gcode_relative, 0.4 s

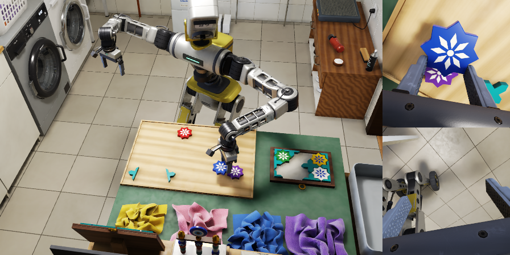R 280 -380 194, 0 0 -100, 0 -100 0, 110. L 409 379 80, 1 0 -100, -62 -79 0, 54. Base. Camera 1325 901 1413, -55 -42 -72, -58 81 -3

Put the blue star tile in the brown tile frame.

T2 G91 G1 X-53.6 Y70.7 Z-0.2 A0.1 B0.0 C-7.2 S32.7
